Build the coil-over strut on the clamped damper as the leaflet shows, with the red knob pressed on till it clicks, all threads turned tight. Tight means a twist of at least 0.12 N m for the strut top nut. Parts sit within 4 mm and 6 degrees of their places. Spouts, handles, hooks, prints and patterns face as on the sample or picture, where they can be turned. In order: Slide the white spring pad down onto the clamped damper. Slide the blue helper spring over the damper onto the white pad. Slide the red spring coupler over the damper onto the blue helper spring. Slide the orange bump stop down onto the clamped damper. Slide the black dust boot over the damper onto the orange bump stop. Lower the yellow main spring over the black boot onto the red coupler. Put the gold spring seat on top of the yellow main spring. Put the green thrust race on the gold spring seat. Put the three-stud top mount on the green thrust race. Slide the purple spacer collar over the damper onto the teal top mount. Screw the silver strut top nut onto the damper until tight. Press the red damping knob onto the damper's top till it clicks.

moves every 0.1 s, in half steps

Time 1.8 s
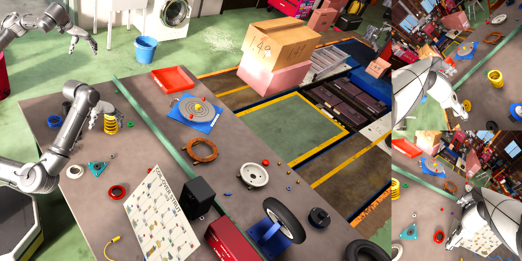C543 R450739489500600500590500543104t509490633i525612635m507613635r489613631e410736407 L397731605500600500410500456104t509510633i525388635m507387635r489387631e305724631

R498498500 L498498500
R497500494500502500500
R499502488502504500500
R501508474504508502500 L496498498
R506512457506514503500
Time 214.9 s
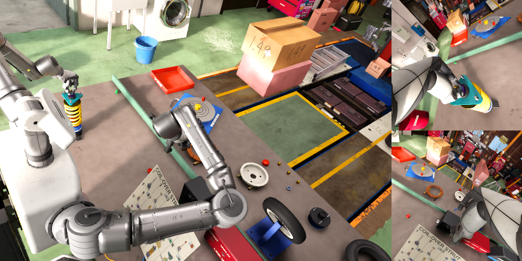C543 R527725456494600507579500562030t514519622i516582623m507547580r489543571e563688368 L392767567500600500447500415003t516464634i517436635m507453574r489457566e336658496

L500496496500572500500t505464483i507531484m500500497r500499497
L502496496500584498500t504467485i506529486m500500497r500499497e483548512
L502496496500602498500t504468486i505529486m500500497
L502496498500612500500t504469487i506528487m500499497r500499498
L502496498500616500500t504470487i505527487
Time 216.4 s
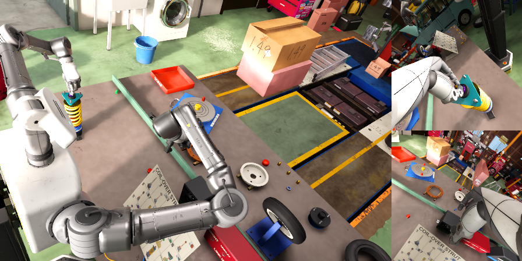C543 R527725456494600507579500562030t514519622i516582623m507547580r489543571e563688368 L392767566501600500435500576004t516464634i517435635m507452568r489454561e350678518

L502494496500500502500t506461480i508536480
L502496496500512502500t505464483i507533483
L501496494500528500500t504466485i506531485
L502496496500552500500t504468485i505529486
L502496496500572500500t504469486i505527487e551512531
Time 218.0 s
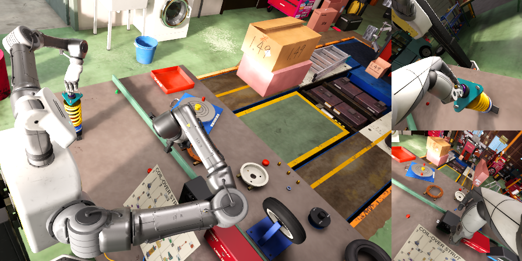C543 R527725456494600507579500562030t514519622i516582623m507547580r489543571e563688368 L391767566500600500504500600004t516464634i517435635m507452568r489454561e361681524

L501494494500554500500t505467485i506530486
L501496494500572500500t505468485i506529486
L501496494500570500500t504468486
L501494494500556500500t505466485i506531485
L499496494500542502500t506461480i508537480
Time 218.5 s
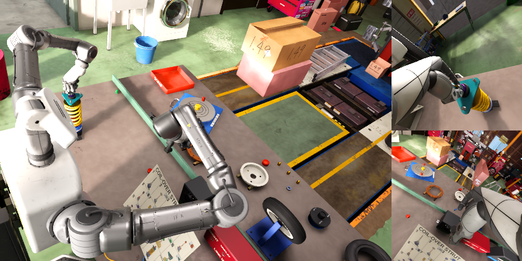C543 R527725456494600507579500562030t514519622i516582623m507547580r489543571e563688368 L392767567501600500552500585005t516464634i517434635m507452568r489454561e364680525

L499496494502534502500t506460479i508538479
L499496494502524500500t506460479
L499496494500512500500t506460479i508539478
Lt506460479
Lt506460479
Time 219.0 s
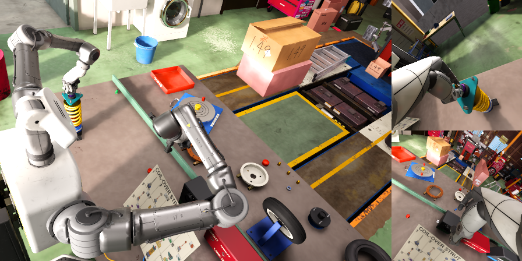C543 R527725456494600507579500562030t514519622i516582623m507547580r489543571e563688368 L392767567500600500562500578004t516463633i517434635m507452568r489454561e365679525

Lt505465484i507534483
Lt502485495i503515495
Lt500501500i500499500
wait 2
Lt500499500i500499500
Lt500500499i500498500
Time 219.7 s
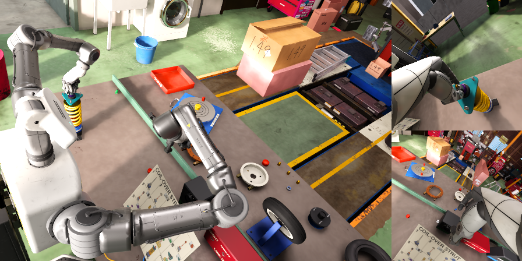C543 R527725456494600507579500562030t514519622i516582623m507547580r489543571e563688368 L392767566500600500563500578009t516467634i517432635m507452568r489454561e364679525

Lt499505499i500494500m500500502r500501502
Lt499508499i500493500m500500504r500501505
Lt499507500i500496500m499500506r500503507
Lt500503501m499500507r500502507
Lm499500506r500501505
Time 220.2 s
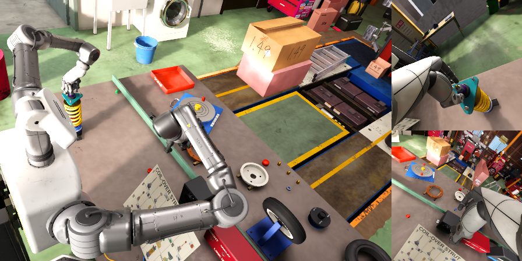C543 R527725456494600507579500562030t514519622i516582623m507547580r489543571e563688368 L392767566500600500563500578019t515474633i517425635m507452573r489456566e364679525

Lm500499503r500500503
Lt500499500m500500502r500500502
Lm500500502
hold
Lm500500502
L500496496
L500490496m500501501
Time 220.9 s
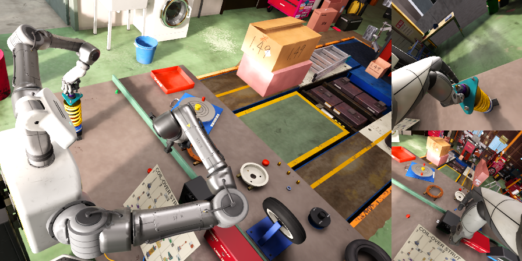C543 R527725456494600507579500562030t514519622i516582623m507547580r489543571e563688368 L392767566500600500563500578018t515473634i517425635m507452580r489456571e364679525

L500482496
L503472494500498500500
L511466489500496500500
L524466480500490500500
L539470472500484500500t500501500i500498500
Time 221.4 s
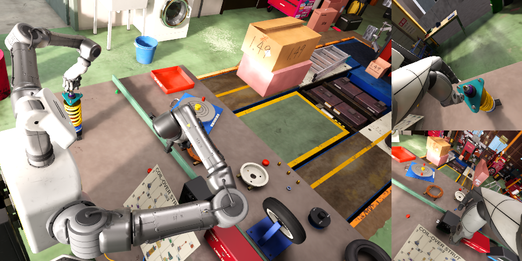C543 R527725456494600507579500562030t514519622i516582623m507547580r489543571e563688368 L395760564500600500559500581018t515473634i517426635m507453580r489456571e363678524

L559480462500478500500t499504500i499495500
L572492455500472500500
L585508445500466500500
L593522443500462498500i500499500e536508517
L597532442500462498500
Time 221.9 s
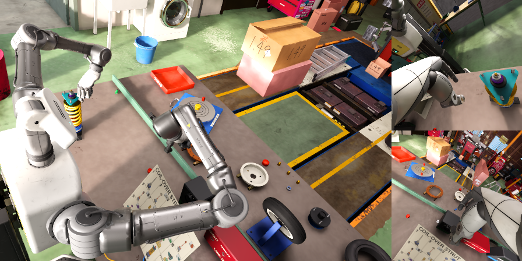C543 R527725456494600507579500562030t514519622i516582623m507547580r489543571e563688368 L416762552499600501535500594024t514477634i516421635m507453580r489456571e367678526

L599536444500460498500
L599542444500460498500
L597546448500460498500
L596550452500460498500
L594554455500460496500
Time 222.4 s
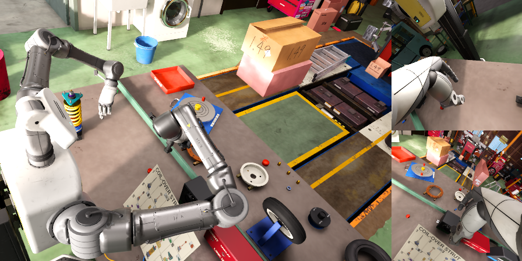C543 R527725456494600507579500562030t514519622i516582623m507547580r489543571e563688368 L441773540498600500501500600024t514477634i516421635m507453580r489456571e378683531

L594558459500462496500e554532517
L595564461500462496500e560534516
L591568465502460498500e558542514
L589570465502460498500e551546511
L587572467502460498500
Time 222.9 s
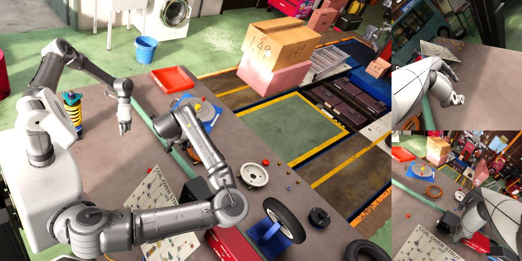C543 R527725456494600507579500562030t514519622i516582623m507547580r489543571e563688368 L464791531498600500467500594024t514477634i516421635m507453580r489456571e391692534

L587574467502460496500
L589572467502460496500
L589572465502460498500
L589572465502462498500
L589570463502462498500
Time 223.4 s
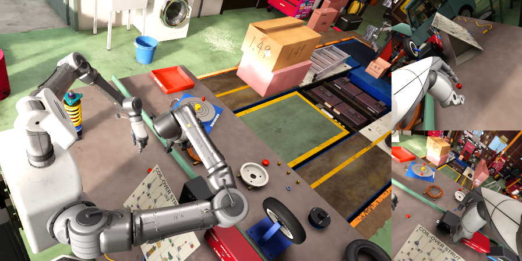C543 R527725456494600507579500562030t514519622i516582623m507547580r489543571e563688368 L485807523499600499440500580024t514477634i516421635m507453580r489456571e405706535

L583564462504462498500
L577556462504464498500
L565548467502470498500
L552538475502478498500
L536526482504484498500
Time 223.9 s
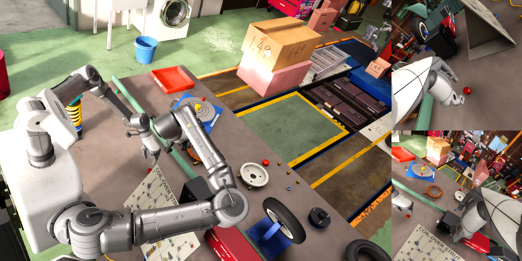C543 R527725456494600507579500562030t514519622i516582623m507547580r489543571e563688368 L503821515499600499420500560024t514477634i516421635m507453580r489456571e418717532

L521516488502490498500
L509506493502494498500
L504502496
hold
hold
hold
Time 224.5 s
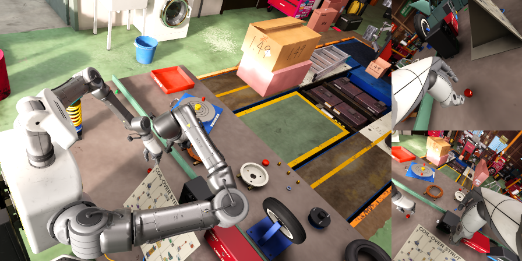C543 R527725456494600507579500562030t514519622i516582623m507547580r489543571e563688368 L507824514500600500417500556024t514477634i516421635m507453580r489456571e421719531

L500504496
L500514496
L500528496
L502540496
L501546494
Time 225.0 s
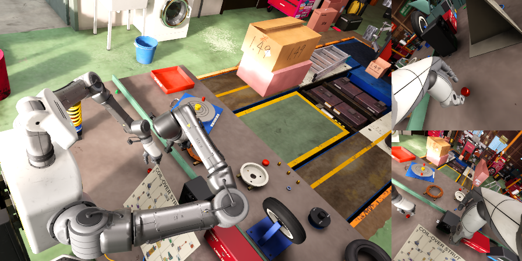C543 R527725456494600507579500562030t514519622i516582623m507547580r489543571e563688368 L507831514500600500417500556024t514477634i516421635m507453580r489456571e421724530

L501546494
L498536498
L500524498
L500514498
L500508496
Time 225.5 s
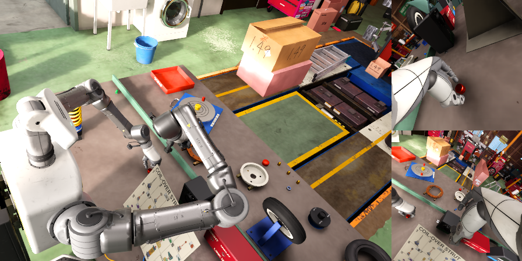C543 R527725456494600507579500562030t514519622i516582623m507547580r489543571e563688368 L507838513500600500417500556024t514477634i516421635m507453580r489456571e423732527

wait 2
Lt500498500i500502500
Lt501495500i500505500
Lt501492500i500508500
Lt502490500i500511500
Lt502490500i501512500
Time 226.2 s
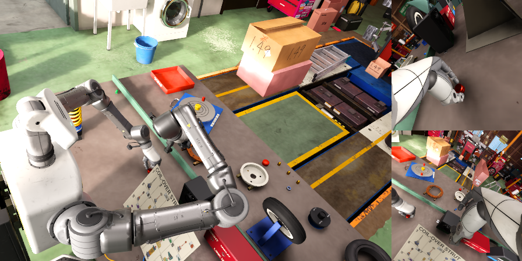C543 R527725456494600507579500562030t514519622i516582623m507547580r489543571e563688368 L507839513500600500417500556013t515470634i516428636m507453580r489456571e423732527

Lt500499500i500503500
Lt500493498i501508497m500500499r500500499
Lt501486495i502514494m500500496r500500497
Lt502482494i503516494
Lt501482494i502515495r500500497
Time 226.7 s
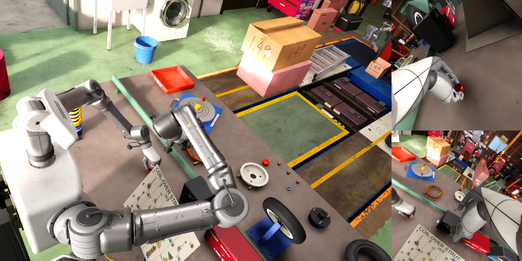C543 R527725456494600507579500562030t514519622i516582623m507547580r489543571e563688368 L507839513500600500417500556010t516468634i517432635m507453577r489456569e423732527

Lt501482495i502517495m500500497r500500497
Lt502482495m500500497r500500497
Lt502482495m500500497r500500497
Lt502482495m500500497r500499497
L496492500t501483494m500500497r500499497
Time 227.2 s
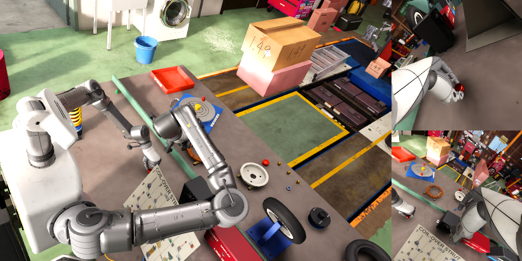C543 R527725456494600507579500562030t514519622i516582623m507547580r489543571e563688368 L507839513500600500417500556009t516467634i516431635m507453573r489456564e423732527

L492482503t501483494m500500497r500499497
L485470508500498500500t501483494m500500497
L475458512500494500500t501483495m500499498r500499498
L462442520500492500500t501483495m500499498
L449430529500490500500t501483495m500498499r500498499
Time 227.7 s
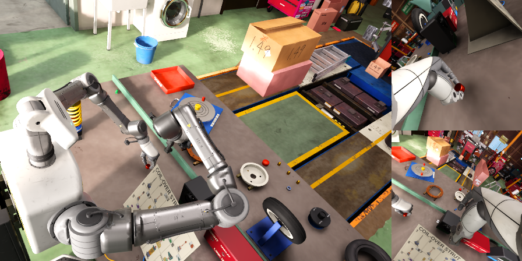C543 R527725456494600507579500562030t514519622i516582623m507547580r489543571e563688368 L502831516500600500415500553010t516467634i516431635m507452568r489455561e417724531

L435424535500488500500t501483495
L427420537500486500500t501483495
L423420538498484500500t501483495
L421420538498482500500t501483495
L419422538498482502500t501483495
